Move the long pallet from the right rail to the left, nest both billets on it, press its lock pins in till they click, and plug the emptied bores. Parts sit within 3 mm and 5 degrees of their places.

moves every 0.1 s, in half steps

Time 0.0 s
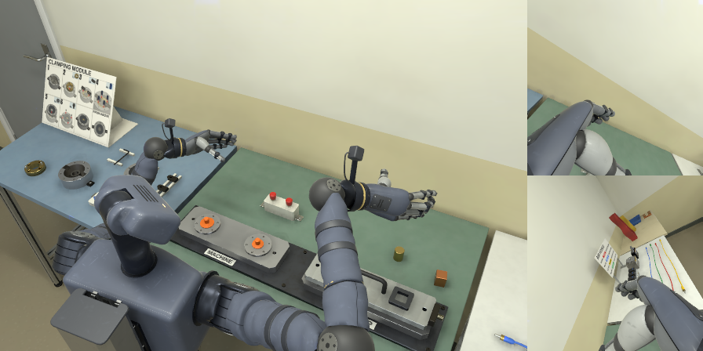C542 R569688448553535577579511440096t515488623i521606624m504606625r487607622l472604602e522688349 L455734546592530475475495403096t515512623i521394624m504394625r487393622l472396602e363782505

hold
R500496500 L500496500
R500488500e500488500 L500488500e500488500
R500476500e500474500 L500476500e498476499
R498464499e500464500 L498464499e498464499
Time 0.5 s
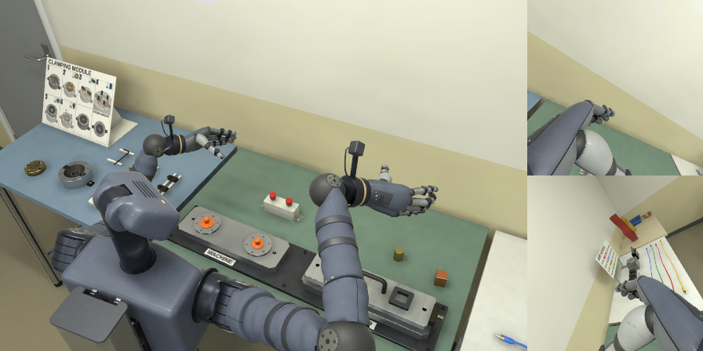C542 R569684448553535577579511440096t515488623i521606624m504606625r487607622l472604602e522685349 L455730546592530475475495403096t515512623i521394624m504394625r487393622l472396602e363779505

R498456499e500458500 L498456499e502458501
R500446500e499454502 L500446500e503452505
R500452500e499456502 L500452500e502454504
R500460500e500460500 L500460500e500460500
R500460500e500460500 L500460500e500460500
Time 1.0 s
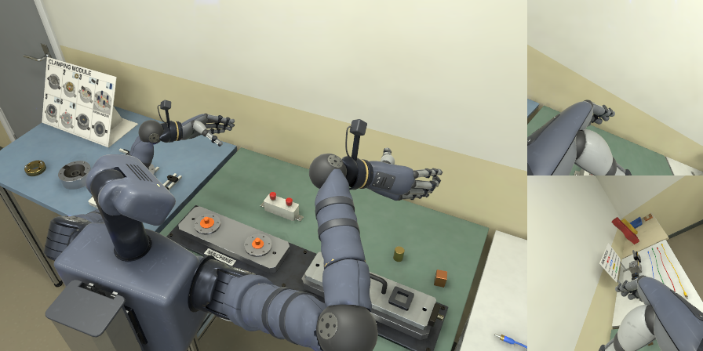C542 R569672448553535577579511440096t515488623i521606624m504606625r487607622l472604602e522673349 L455717546592530475475495403096t515512623i521394624m504394625r487393622l472396602e363767506

R500458500e500460500 L500458500e500460500
R498458499e500460500 L500458500e500460500
R498460499e500460500 L500458500e500460500
R500462500e500460500 L500462500e498462499
R500462500e500460500 L498464499e498462499
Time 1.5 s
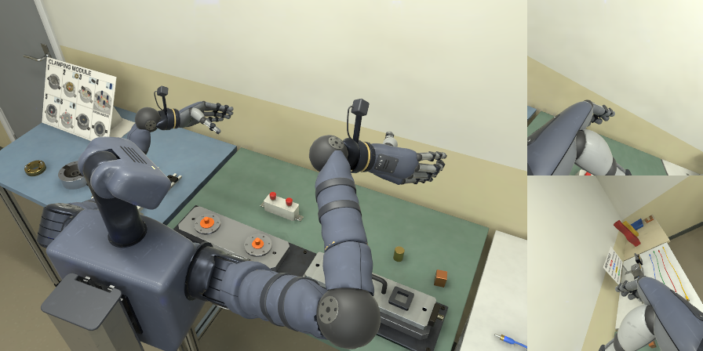C542 R569660448553535577579511440096t515488623i521606624m504606625r487607622l472604602e522662349 L455706546592530475475495403096t515512623i521394624m504394625r487393622l472396602e363756506

R500460500e500460500 L498460499e500460500
R500460500e500460500 L500460500e500460500
R500460500e500460500 L500460500e500460500
R500462500e500460500 L500462500e500460500
R499462502e502460501 L500460500e500460500
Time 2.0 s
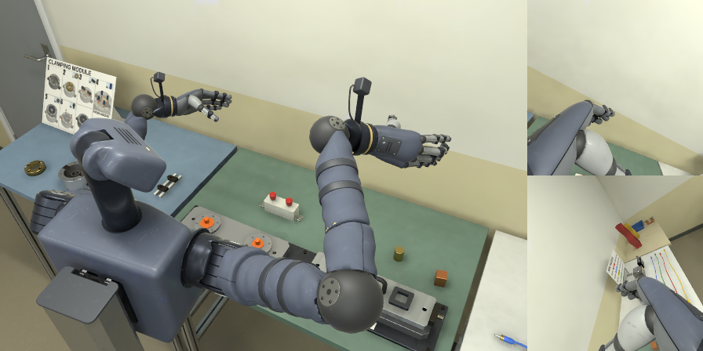C542 R569649448553535577579511440096t515488623i521606624m504606625r487607622l472604602e522651349 L455695545592530475475495403096t515512623i521394624m504394625r487393622l472396602e363745506

R499466502e503464500 L500466500e498464496
R500476500e504470498 L499478502e498474493
L500490500e497488495
L500498500
R500500500
